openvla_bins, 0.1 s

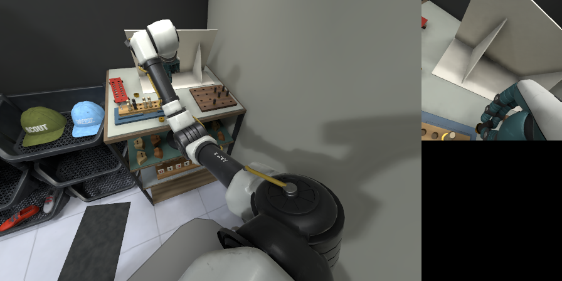R -185 -261 622, -10 60 80, -18 -80 58, 4, tips 15 36 125, 24 55 126, 6 55 126, -10 42 58, -21 41 53. Base. Head -46 45. Camera 456, 9 -64 -76

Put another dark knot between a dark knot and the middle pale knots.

112 134 122 129 123 121 0 128 128 128 128 128 128 128 128 128 128 128 128 128 128 128 128 128 128 128 128
